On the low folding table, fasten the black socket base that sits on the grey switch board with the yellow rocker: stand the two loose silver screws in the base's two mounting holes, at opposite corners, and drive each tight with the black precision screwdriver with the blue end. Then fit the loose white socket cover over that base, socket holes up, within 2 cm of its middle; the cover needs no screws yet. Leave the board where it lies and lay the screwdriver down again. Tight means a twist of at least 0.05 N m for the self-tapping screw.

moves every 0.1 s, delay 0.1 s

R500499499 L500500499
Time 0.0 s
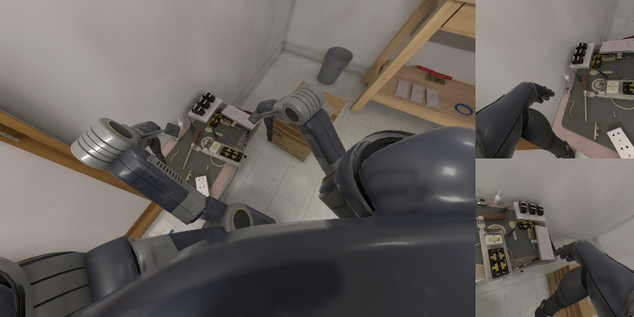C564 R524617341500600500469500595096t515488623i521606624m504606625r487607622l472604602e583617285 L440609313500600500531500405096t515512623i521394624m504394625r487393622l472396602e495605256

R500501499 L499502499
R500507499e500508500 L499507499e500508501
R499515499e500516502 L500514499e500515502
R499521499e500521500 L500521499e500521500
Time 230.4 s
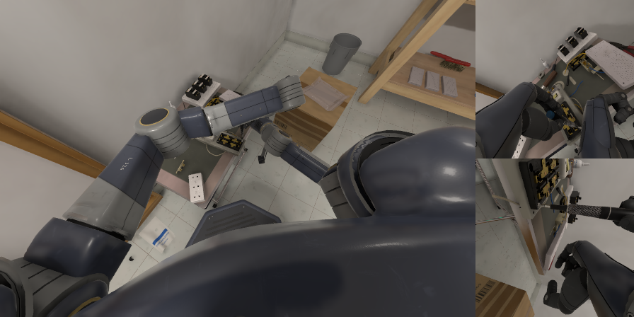C564 R529640364543559568415500553013t518527606i518567608m507544574r490540566l479539559e591615270 L505619343494600499585505447005t515463624i524445625m506441625r490457556l478458551e460573301

L500502499500521500500t503485494i498506497m500510495e480499503
L500502499500541500500
L499501498500552500500m499509496e448498503
L499501497500554500500t501485495m499508497
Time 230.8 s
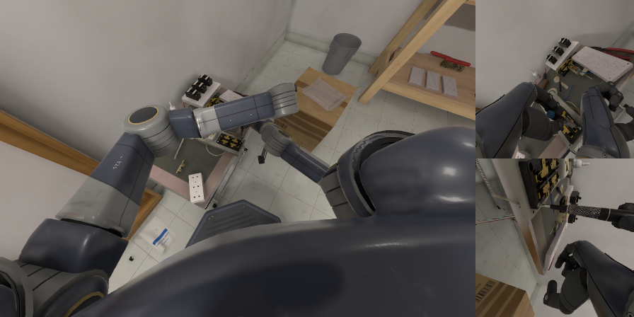C564 R529640364543559568415500553013t518527606i518567608m507544574r490540566l479539559e591615270 L506619344494600502556505417005t517463624i524444625m507442625r490457556l478458551e445573303

L499501497499555500500e441499493
L499501496499555500500t498486495i498509497m500508497e441498488
L499502496500554500500e446497485
L498502497500553499500e455492485
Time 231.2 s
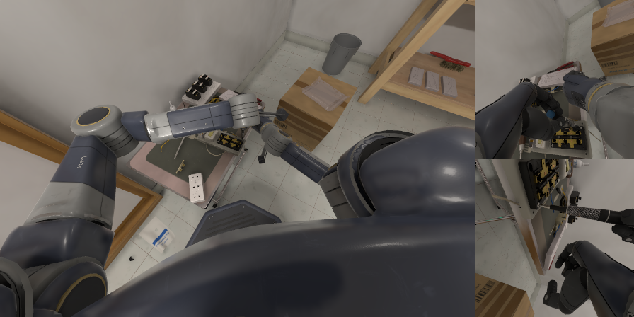C564 R529640364543559568415500553013t518527606i518567608m507544574r490540566l479539559e591615270 L506619343496600505478504403004t519462624i524443625m506443625r490457556l478458551e422571299

L498502498499547499500t496486495m500507497e465491487
L497502499500540499500
L498502499500537499500
L497502499500537500500
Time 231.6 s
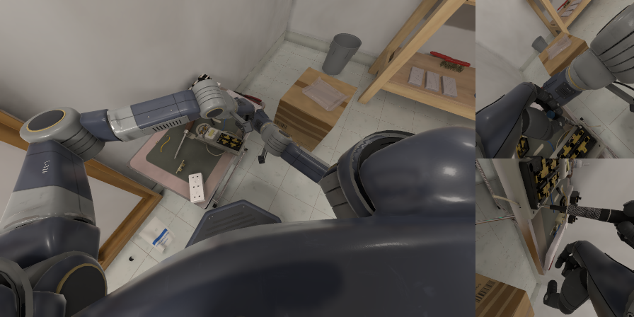C564 R529640364543559568415500553013t518527606i518567608m507544574r490540566l479539559e591615270 L506619343500600506422504437004t518463624i524444625m506443625r490457556l478458551e412568295

L497502500500537500500
L498502500500537499500t495486495e510512502
L499502500500539499500
L499501499500543500500
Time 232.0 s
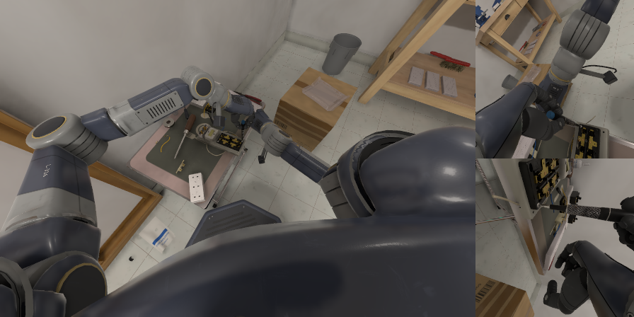C564 R529640364543559568415500553013t518527606i518567608m507544574r490540566l479539559e592615270 L505619343504600505401504488005t518463624i523444625m506443625r490457556l478458551e416573296

L499501499500537500500
L500501499499520499500
hold
L499501498t495485495i499507498
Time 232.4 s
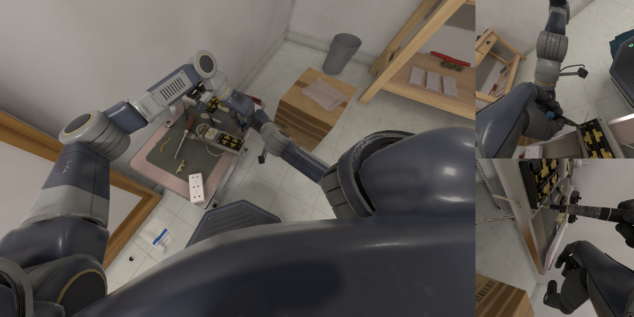C564 R529640364543559568415500553013t518527606i518567608m507544574r490540566l479539559e591615270 L505619343506600502404505529005t517463624i523444625m506443625r490457556l478458551e424574299

hold
hold
hold
hold
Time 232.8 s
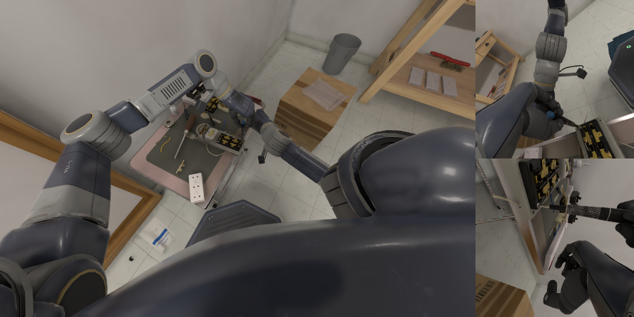C564 R529640364543559568415500553013t518527606i518567608m507544574r490540566l479539559e591615270 L505619342506600502404505529005t515463624i524445625m506442625r490457556l478458551e424574299

hold
L499500500
L499499500501497501500
L500499499501480501500
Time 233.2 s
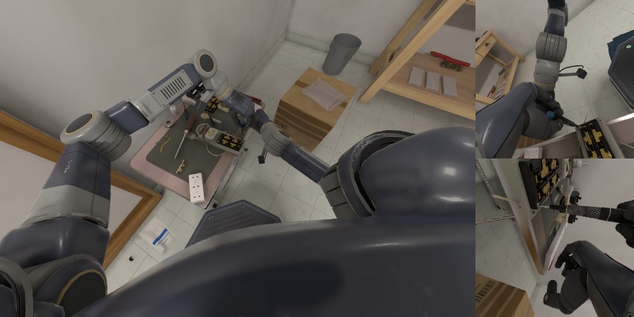C564 R529640364543559568415500553013t518527606i518567608m507544574r490540566l479539559e591615270 L505619343506600502404505528005t515463624i524445625m506442625r490457556l478458551e423574298

L500500499500463500500
L500499498500459500500t500485494i498504498m500510496
L501499498500461500500e479488493
L502500499501462499500t503485494e487490496
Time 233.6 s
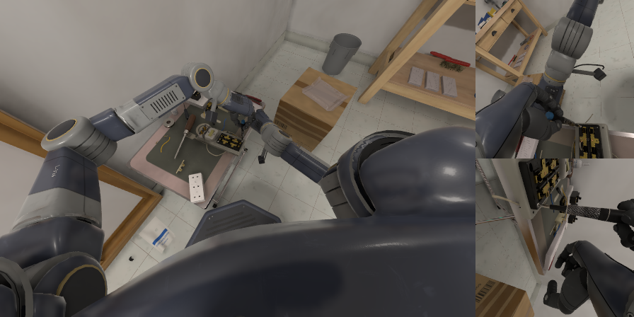C564 R529640364543559568415500553013t518527606i518567608m507544574r490540566l479539559e592615270 L505619342503600505403504478005t512463624i523447625m507441626r490457556l478458551e413572294

L501500499501463499500m499509496
L501500499500463500500
L501500500500461500500t504485495i500503499m499510495
L501499501500459500500
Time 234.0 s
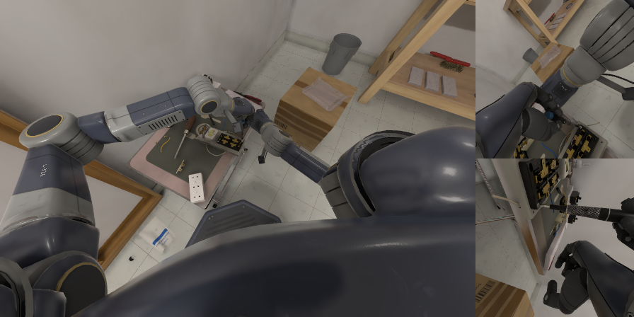C564 R529640364543559568415500553013t518527606i518567608m507544574r490540566l479539559e592615270 L506619342500600506430504429005t512463624i523447625m506441626r490457556l478458551e414570295

L501499501500457500500
L501500501500454500500e539503514
L501500501500453500500
L500499501500452501500e550499512
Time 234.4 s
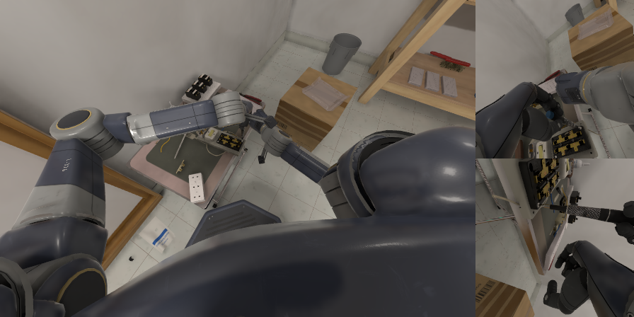C564 R529640364543559568415500553013t518527606i518567608m507544574r490540566l479539559e591615270 L506619343497600505488505401005t513463624i524446625m506441625r490457556l478458551e429572301

L499500500500452501500t503485494i498505498m500511495
L500500500500452501500
L499500500499452501500e551502500
L499499500499452501500t503485495m499509496
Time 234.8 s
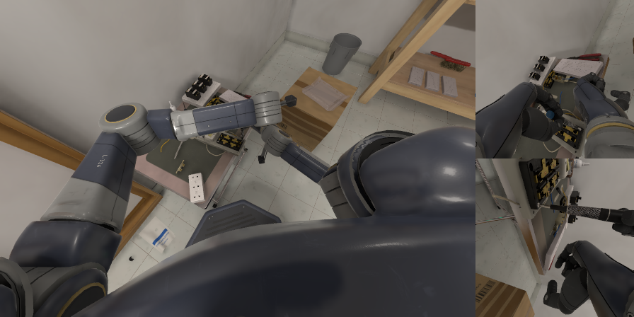C564 R529640364543559568415500553013t518527606i518567608m507544574r490540566l479539559e591615270 L506619344494600502556505418005t514463624i523446625m507441625r490457556l478458551e451572303

L499499499500465501500
L499500498500485500500
L499500498m499510496
Lt502490497i499503499m499508497
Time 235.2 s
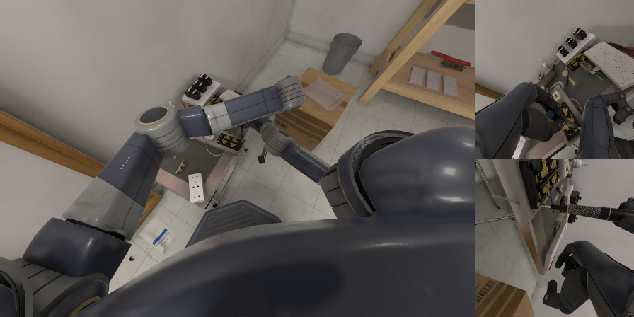C564 R529640364543559568415500553013t518527606i518567608m507544574r490540566l479539559e591615270 L506619344494600499585505447005t515463624i523445625m507441625r490457556l478458551e459572301

hold
L500500499
L500501500
L500501499500514500500
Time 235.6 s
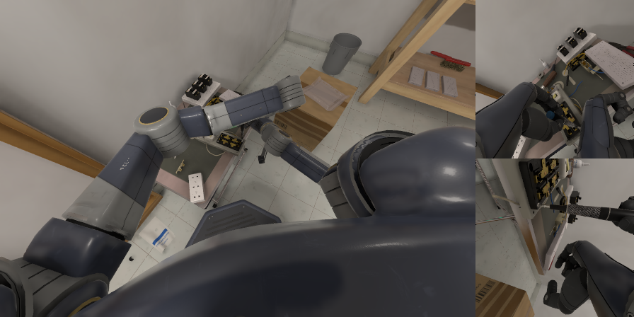C564 R529640364543559568415500553013t518527606i518567608m507544574r490540566l479539559e591615270 L506619344494600499584505447005t515464624i523445625m506442625r490457556l478458551e460572301

L500501498500536500500t502488496i499504499e465497505
L499501498500550500500t501486495i499505498m500508496
L499501497499554500500t501485495i499506498
L499501496499554500500i498508497m500508496e442497495
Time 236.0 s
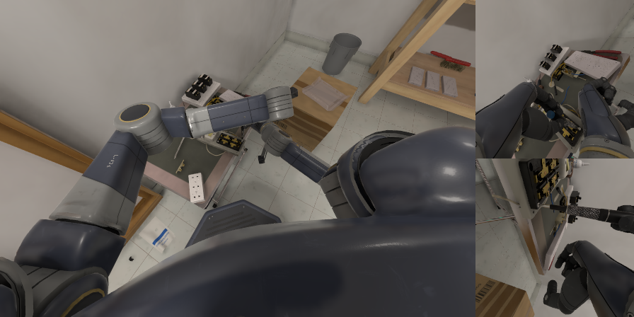C564 R529640364543559568415500553013t518527606i518567608m507544574r490540566l479539559e591615270 L506619344494600503544505410005t517463624i524444625m506443625r490457556l478458551e441572303

L499501496500555500500t499485495e442497490
L498502497500554500500t498485495e446498486
L498502497499553500500e451496484
L498502497499549500500e463490487
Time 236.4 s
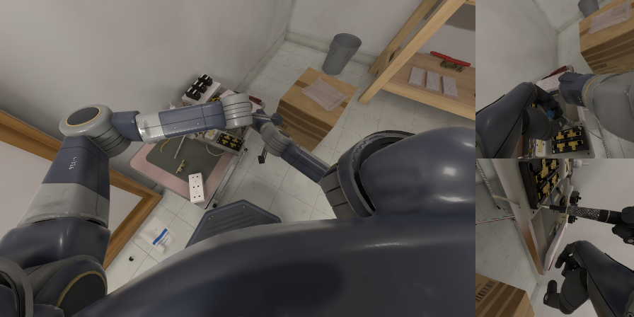C564 R529640364543559568415500553013t518527606i518567608m507544574r490540566l479539559e591615270 L506619343497600506465504407004t518463624i523444626m506443625r490457556l478458551e419569298

L497502498500542499500t497486495
L497502499500537499500
L497502500500535499500
L498501500500535500500
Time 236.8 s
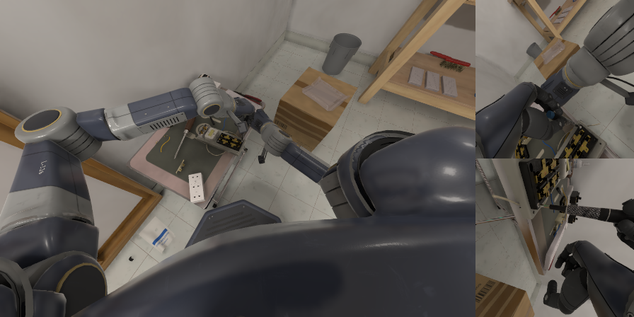C564 R529640364543559568415500553013t518527606i518567608m507544574r490540566l479539559e592615270 L506619342501600506417504445004t518463624i523444626m506443625r490457556l478458551e411568294

L498501500500536500500t496485494
L498502500499539499500e516512505
L498501500499542499500
L499501499500542500500
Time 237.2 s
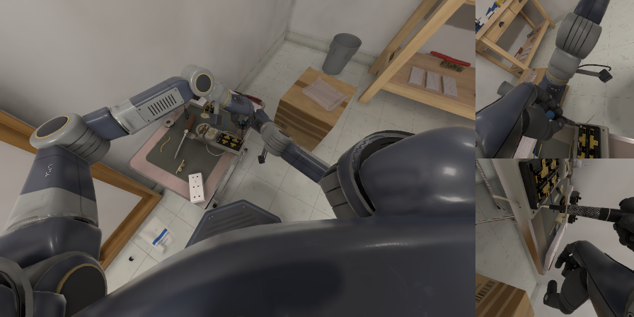C564 R529640364543559568415500553013t518527606i518567608m507544574r490540566l479539559e592614270 L505619343504600504400504497005t517463624i523444625m506443625r490457556l478458551e418573297

L500501498500527499500
hold
L499501499500502500500t496486494m500507497
hold
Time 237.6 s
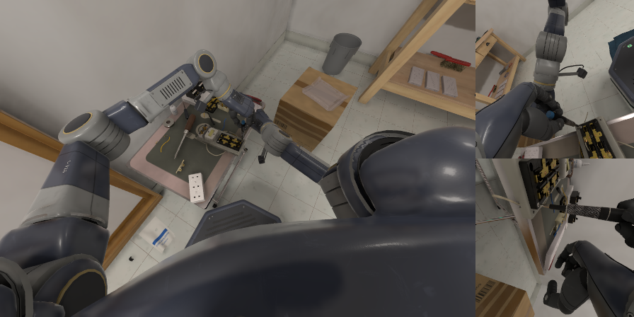C564 R529640364543559568415500553013t518527606i518567608m507544574r490540566l479539559e591615270 L505619342506600503404505529004t517463624i523444625m506443625r490457556l478458551e424573299

hold
hold
hold
L499500499
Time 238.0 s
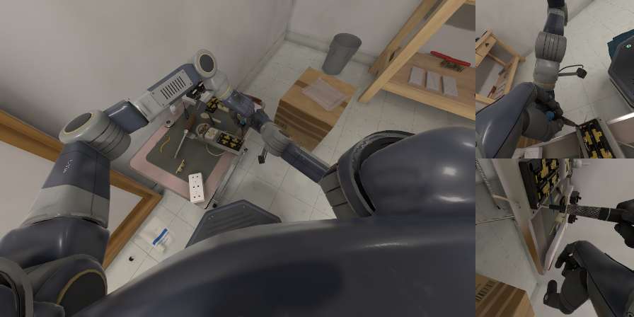C564 R529640364543559568415500553013t518527606i518567608m507544574r490540566l479539559e591615270 L505619342506600503404505529005t516463624i523445625m506442625r490457556l478458551e424573299

L499499499500497501500
L499499500500480501500
L500499499500463500500t497487496i499505498
L500499498501459500500t498489497i499503499m500507498
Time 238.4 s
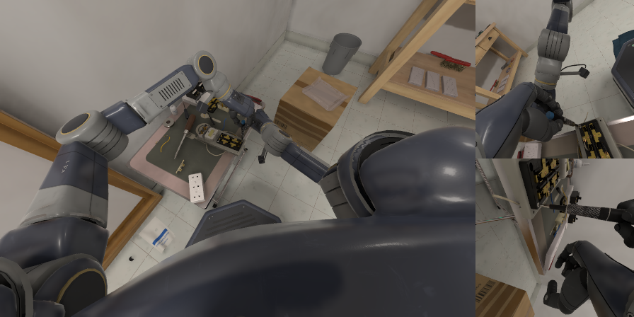C564 R529640364543559568415500553013t518527606i518567608m507544574r490540566l479539559e591614270 L505619343504600503400504509005t514463623i523446625m506442625r490457556l478458551e417574296

L501499498501462500500t500487496m500508497e480489493
L501500499500463499500t501484495i499504499m500509496
L501500499500463499500t502484494m500510495e495493499
L501500499500464500500
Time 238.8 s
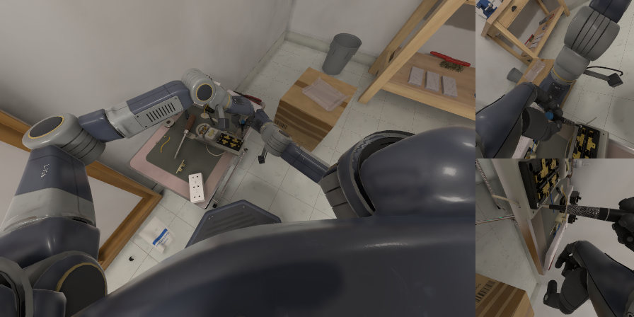C564 R529640364543559568415500553013t518527606i518567608m507544574r490540566l479539559e591615270 L505619342502600506412505452005t511463624i523447625m506441626r490457556l478458551e411570294

L501500499500462500500t504485494
L500500500500459500500
L501500500500457500500e530501513
L501500501500455500500
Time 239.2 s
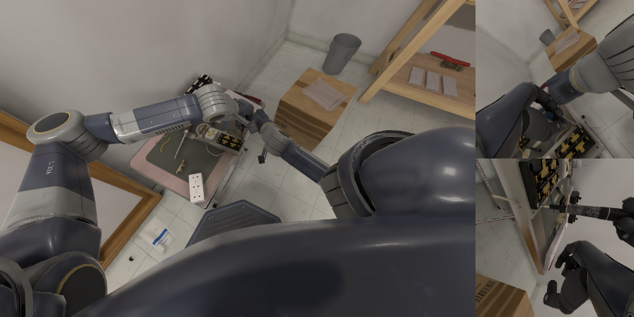C564 R529640364543559568415500553013t518527606i518567608m507544574r490540566l479539559e591615270 L506619342499600506453505412005t511463623i523447625m506441625r490457556l478458551e419570298

L501500501500453501500t505485495
L500500501500452501500e551502512
L500500500500452501500
L500500500500452501500e552503504
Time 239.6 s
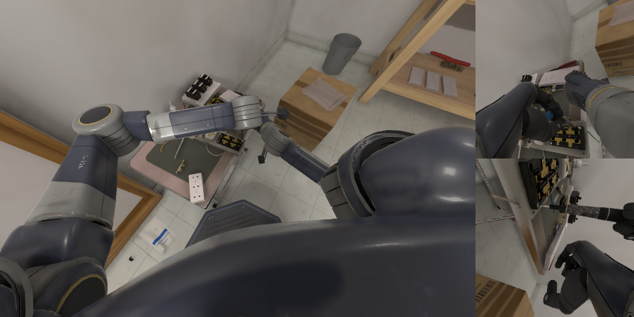C564 R529640364543559568415500553013t518527606i518567608m507544574r490540566l479539559e591615270 L506619343495600504522505403005t513463624i523446625m506441625r490457556l478458551e439572302

L499500500499452501500
L499500500499452500500e548501497
L499500498499463500500
L500500498500483501500
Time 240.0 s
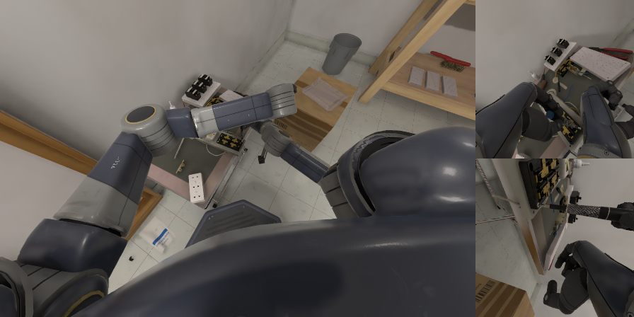C564 R529640364543559568415500553013t518527606i518567608m507544574r490540566l479539559e591615270 L506619344494600500580504440005t514463624i523446625m506441625r490457556l478458551e458572302

L500500498500496501500t503487496m499509496
Lt503490497i499503499m500508497
Lm500508497
Lt503489497
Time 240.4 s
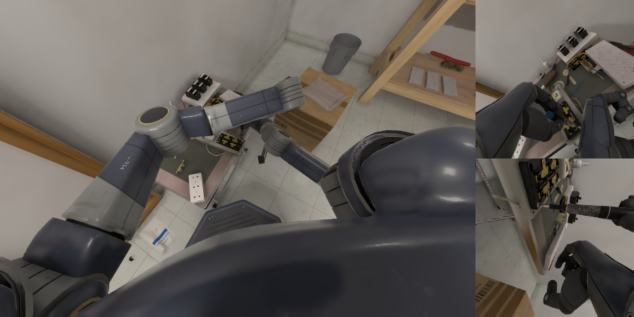C564 R529640364543559568415500553013t518527606i518567608m507544574r490540566l479539559e591615270 L506619343493600499585505447005t514464624i523446625m506441625r490457556l478458551e460572301

L499501500
L499502500500512499500
L500502499500534499500t503488496i499504498e466501504
L499501498500549500500t503487495m499509496
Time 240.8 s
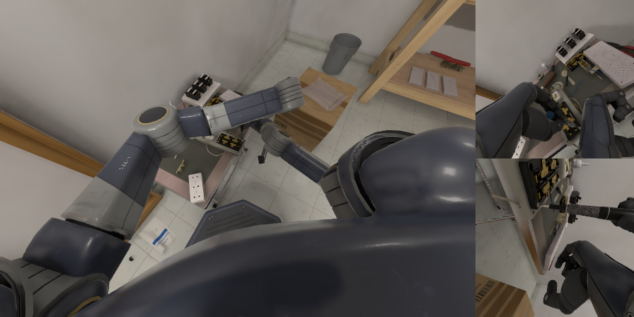C564 R529640364543559568415500553013t518527606i518567608m507544574r490540566l479539559e591615270 L506619344494600500576505435005t515464624i523445626m506442625r490457556l478458551e453572302

L499502497500554500500t502485494i499506497e444498500
L499502496500555500500i498508497
L499501496500555500500t499486495e443495491
L499501497499554500500t497486495e446495487
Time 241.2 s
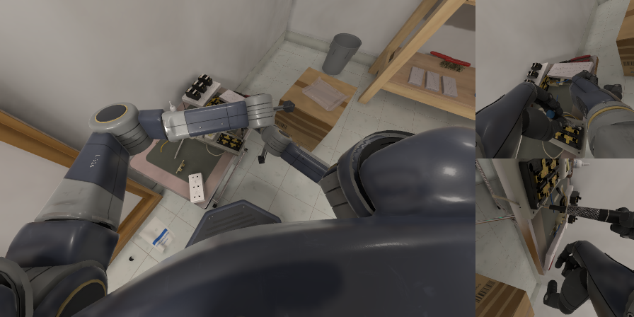C564 R529640364543559568415500553013t518527606i518567608m507544574r490540566l479539559e591615270 L506619343495600505506505400004t519462623i524444625m505443625r490457556l478458551e429571301

L498502497499553500500e451496484
L498502497500550500500e461490486
L497502498500543499500
L497502499500537499500
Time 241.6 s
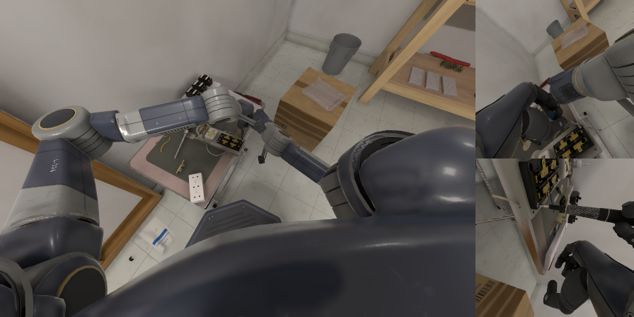C564 R529640364543559569415500553013t518527606i518567608m507544574r490540566l479539559e592615270 L506620342499600506436504423004t518463624i523444625m505443624r490457556l478458551e413567296

L497502500500535499500t496486495
L498501500500535500500
L498501500500535500500
L499502499500537499500
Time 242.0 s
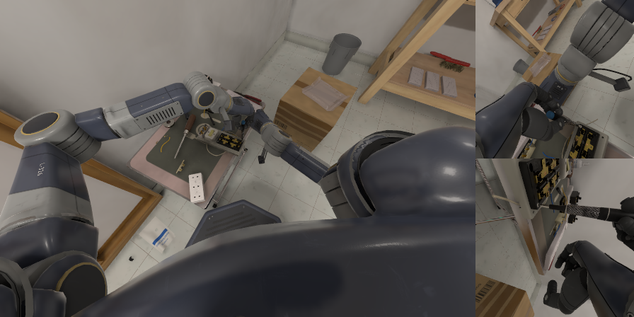C564 R529640364543559568415500553013t518527606i518567608m507544574r490540566l479539559e591615270 L505619343502600506406504466004t518463624i523444625m505443625r490457556l478458551e413571295

L499501499500541499500t495486495
L498501499500544500500
L499501499500531500500
hold
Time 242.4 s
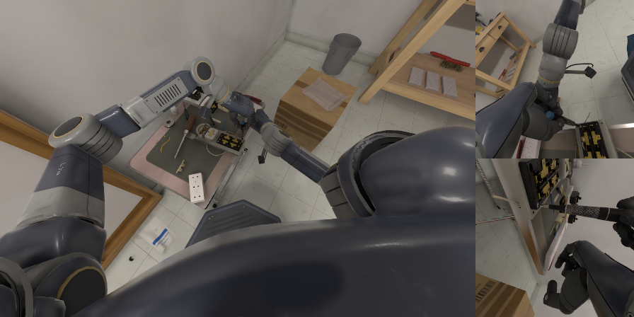C564 R529640364543559568415500553013t518527606i518567608m507544574r490540566l479539559e591615270 L505620343506600503403505524005t516463624i523445625m505443625r490457556l478458551e423574298

L499501499500503500500
hold
hold
L500500499
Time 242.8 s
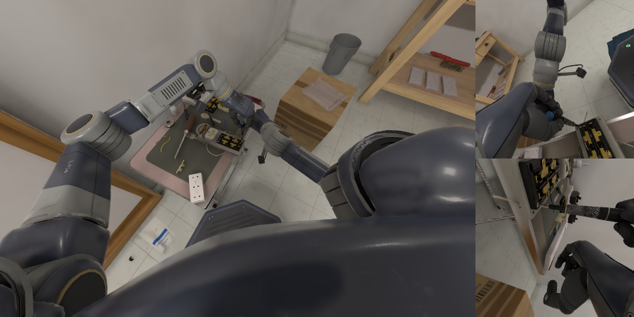C564 R529640364543559568415500553013t518527606i518567608m507544574r490540566l479539559e591615270 L505620342506600503405505529005t516463624i523445625m505443625r490457556l478458551e424574298

L499499499500497500500
L499499499500480501500
L500500499500463501500e470499488
L501499498501459500500i499505498
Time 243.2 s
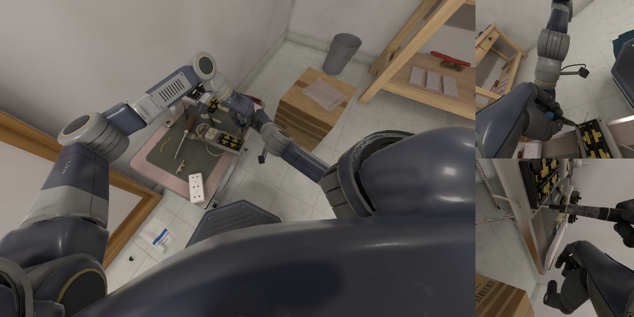C564 R529640364543559568415500553013t518527606i518567608m507544574r490540566l479539559e591615270 L505619342504600503400504509005t513464624i523446625m505442625r490457556l478458551e417574296

L501499498501461499500
L501500499500463499500
L501499499500465499500t502485495
L501500498500465500500
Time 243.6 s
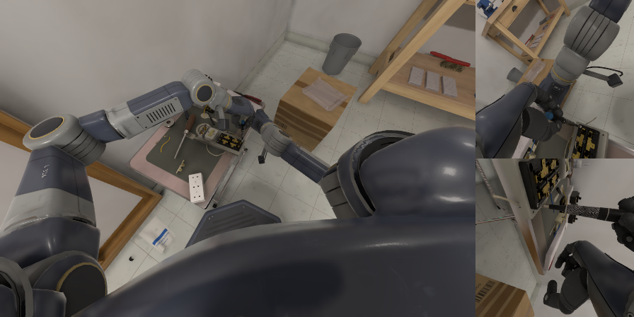C564 R529640364543559568415500553013t518527606i518567608m507544574r490540566l479539559e592615270 L505619342502600506412504453004t511463624i523447624m506441625r490457556l478458551e411569294

L501500499500463500500
L501500500500460500500
L501500500500457500500t504485495m500510496
L501500500500455500500
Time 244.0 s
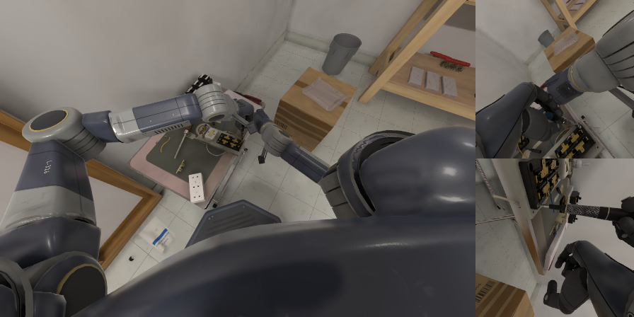C564 R529640364543559568415500553013t518527606i518567608m507544574r490540566l479539559e591615270 L506619342499600506452505413004t511463624i523447624m506441625r490457556l478458551e419569298

L501500501500453501500e545503514
L501500501500452501500
L501500500500452501500e552501509
L500500500500452501500t504484495
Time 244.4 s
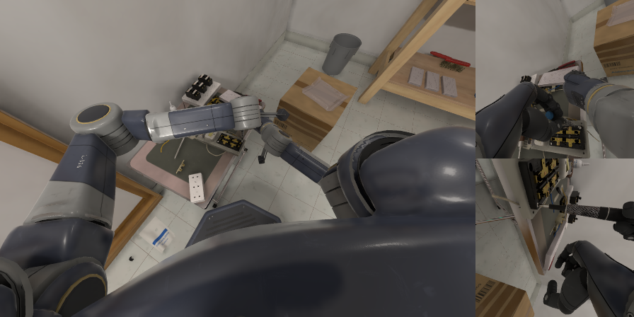C564 R529640364543559568415500553013t518527606i518567608m507544574r490540566l479539559e591615270 L506619343495600504520505402005t512464624i523447625m506441625r490457556l478458551e439571302

L500500500500452500500
L499500499499452500500e549502497
L499500499499461501500
L500500499500480501500t503487495i499505498m500509496
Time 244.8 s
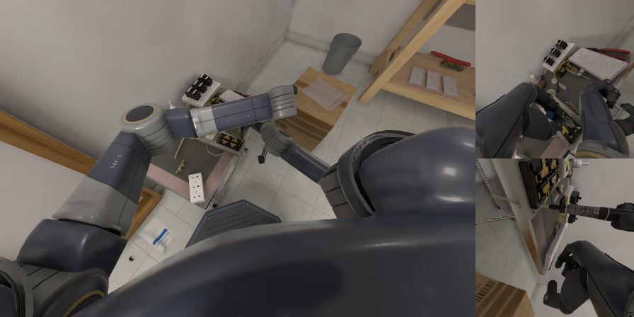C564 R529640364543559568415500553013t518527606i518567608m507544574r490540566l479539559e591615270 L506619343494600500579505439005t514463624i523446625m506441625r490457556l478458551e459572302

Lt503486495m500510496
Lt503490497i499504499m500508497
hold
hold
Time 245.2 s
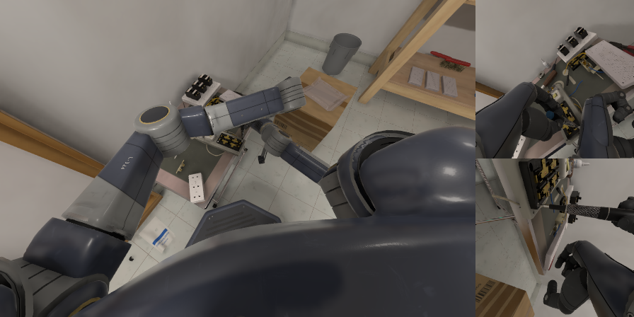C564 R529640364543559568415500553013t518527606i518567608m507544574r490540566l479539559e591615270 L506619343493600499585505447005t514464624i524446625m506441625r490457556l478458551e460572302

L499502499t502489496
L499502499500511500500
L500502498499532500500t503488496
L500502498499548499500t502487495i499505498m500508496e451498504
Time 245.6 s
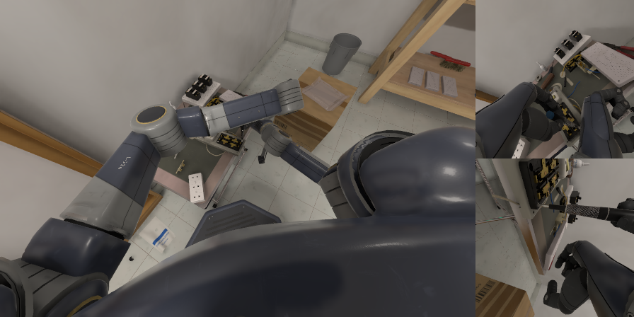C564 R529640364543559568415500553013t518527606i518567608m507544574r490540566l479539559e591615270 L506620343493600500571505430005t516464624i524445625m506442625r490457556l478458551e454572302

L499502497500553499500t501485495i498506497m500508496
L498502496500554500500i498507497e441497496
L499502496499555500500e440497491
L498502497499555500500e445497487
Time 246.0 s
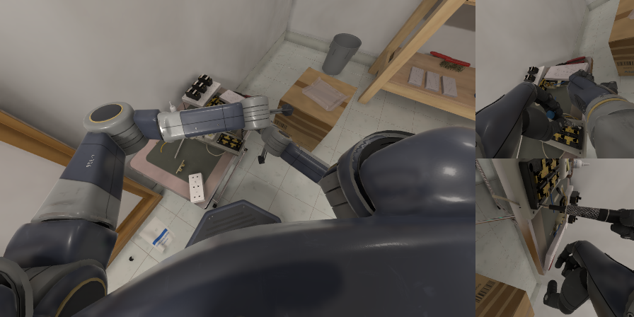C564 R529640364543559568415500553013t518527606i518567608m507544574r490540566l479539559e591615270 L506620343496600505498505400005t518463624i523445625m506443625r490457556l478458551e430570301

L498502497500554500500
L497503497500550500500e460489486
L497503498500543499500t498485494m500507497
L497502500500538499500
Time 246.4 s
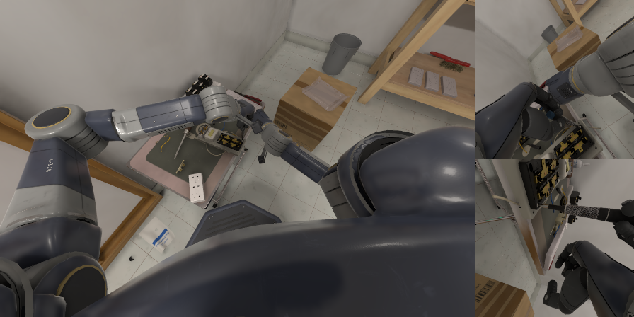C564 R529640364543559569415500553013t518527606i518567608m507544574r490540566l479539559e592615270 L506620342499600506432504427005t518463624i523445625m506443624r490457556l478458551e413566296

L498502500499536499500
L498502500500535500500
L498502500500535500500t497485494
L498502500500536500500
